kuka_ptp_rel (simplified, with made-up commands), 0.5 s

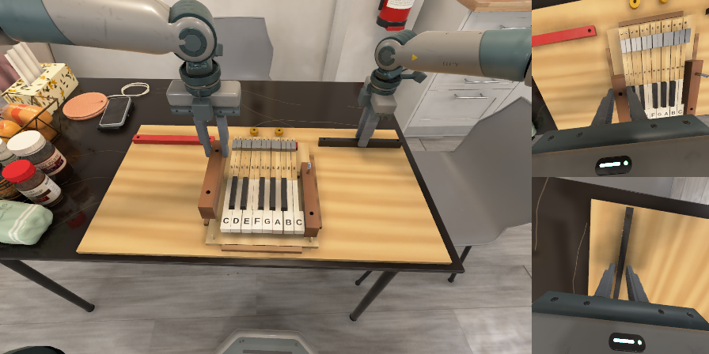R joints 98 34 -115 79 -79 72 -49, 707 -263 44, 0 0 -100, -100 -1 0, 26. L joints 108 33 -107 113 101 -78 77, 545 131 142, 0 0 -100, 0 -100 0, 28. Torso joints 597. Base. Head 2 51. Camera 131 2 566, 62 2 -78, 4 -100 0

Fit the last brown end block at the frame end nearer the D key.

R: PTP_REL {A1 -0.03, A2 -0.03, A3 0.01, A4 -0.10, A5 0.03, A6 0.02, A7 -0.07}
L: PTP_REL {A1 -0.46, A2 -0.11, A3 -0.16, A4 -0.02, A5 -0.48, A6 0.27, A7 0.15}
L: GRIP(0.0)
